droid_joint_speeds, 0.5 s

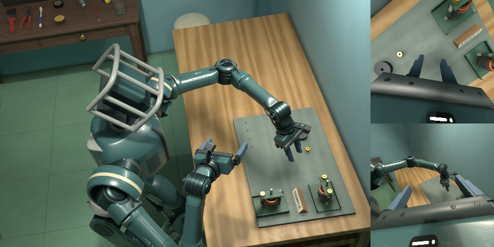R joints 60 28 -14 123 -86 78 -11, 385 -50 432, 22 94 -25, 96 -17 21, 110. L joints 79 42 -80 85 -105 72 14, 593 198 105, 33 -16 -93, -49 -87 -2, 42. Torso joints 358. Base. Camera 596 -992 1635, -22 63 -75, 97 23 -10

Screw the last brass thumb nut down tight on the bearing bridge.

[0.00, 0.00, 0.00, 0.00, 0.00, 0.00, 0.00, 0.00, -0.24, 0.20, 0.08, -0.26, -0.08, -0.51, -0.11, 0.62, 0.000, 0.000, 0.000, 0.000]
